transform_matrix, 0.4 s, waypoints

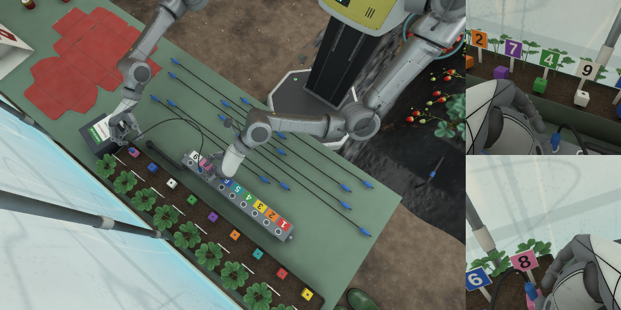R 888 -317 924, 36 66 -66, 87 -49 -1, 4, tips 18 38 121, 19 69 122, 7 48 68, -11 47 60. L 793 -78 883, 34 -63 -70, -86 -50 3, 4, tips 18 -38 121, 19 -68 122, 7 -49 67, -11 -47 60. Base. Camera 932 191 1817, -23 -23 -95, -63 78 -3
right matrix: 0.329 0.873 0.360 0.888 0.570 -0.488 0.661 -0.317 0.753 -0.012 -0.658 0.924; gripper: 0.004; thumb: 0.018 0.038 0.121; index: 0.019 0.069 0.122; middle: 0.007 0.048 0.068; ring: -0.011 0.047 0.060
left matrix: 0.370 -0.863 0.345 0.793 -0.591 -0.505 -0.629 -0.078 0.717 0.029 -0.697 0.883; gripper: 0.004; thumb: 0.018 -0.038 0.121; index: 0.019 -0.068 0.122; middle: 0.007 -0.049 0.067; ring: -0.011 -0.047 0.060
base: 0.000 0.000 0.000

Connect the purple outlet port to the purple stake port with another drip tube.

right matrix: 0.307 0.924 0.227 0.825 0.846 -0.374 0.380 -0.348 0.436 0.075 -0.897 0.942; gripper: 0.009; thumb: 0.017 0.033 0.122; index: 0.017 0.069 0.123; middle: 0.007 0.047 0.078; ring: -0.011 0.044 0.069
left matrix: 0.358 -0.911 0.204 0.748 -0.844 -0.409 -0.346 -0.043 0.399 -0.048 -0.916 0.926; gripper: 0.010; thumb: 0.017 -0.033 0.122; index: 0.018 -0.069 0.124; middle: 0.007 -0.048 0.077; ring: -0.011 -0.045 0.068
